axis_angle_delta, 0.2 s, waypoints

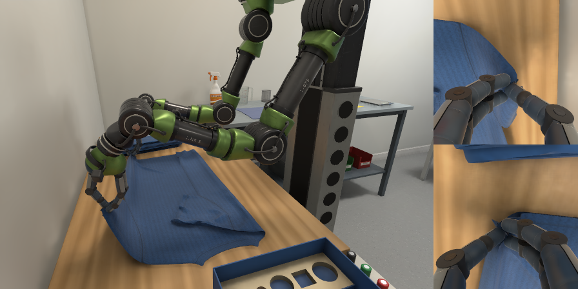R 630 -308 854, 9 0 -100, -96 -25 -8, 0, tips 0 -9 145, 12 4 146, -12 4 147. L 682 219 928, 9 0 -100, 96 -25 9, 0, tips 0 8 145, 12 -3 146, -12 -4 147. Base. Camera 593 803 1284, -30 -89 -35, -95 32 0

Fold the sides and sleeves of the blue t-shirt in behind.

right position: -0.9 0.0 0.7; rotation: 0.11 -0.99 0.00 2.4; gripper: 0.0; thumb: 0.0 2.3 -1.3; index: 0.0 -1.6 -0.9; middle: 0.0 -1.8 -0.9
left position: -2.6 -0.1 2.2; rotation: 0.03 -0.90 -0.44 2.3; thumb: 0.0 -2.3 -1.2; index: 0.0 1.7 -0.9; middle: 0.0 1.9 -1.0
base: 0.0 0.0 0.0
